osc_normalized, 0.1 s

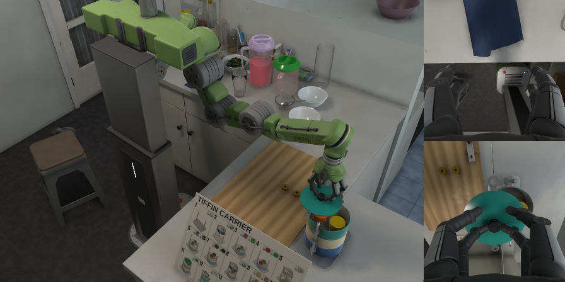R 64 -741 229, 0 2 -100, 0 -100 -2, 40, tips 19 -28 146, 18 28 146, -18 18 146, -18 -19 146. L 459 262 152, 0 0 -100, 0 -100 0, 126, tips 18 74 147, 18 -74 147, -18 -74 147, -18 74 147. Base. Camera -818 -1088 1253, 54 52 -66, 66 -75 -5

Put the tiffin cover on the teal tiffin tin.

[-0.002, -0.002, 0.002, 0.000, 0.000, 0.000, 0.36, 0.000, 0.000, 0.000, 0.000, 0.000, 0.000, 0.000, 0.000, 0.000, 0.000, 0.000, 0.000, 0.001, 0.003, -0.001, 0.000, 0.000, 0.000, -1.00, 0.000, 0.000, 0.000, 0.000, 0.000, 0.000, 0.000, 0.000, 0.000, 0.000, 0.000, 0.000, 0.000, 0.000, 0.000]
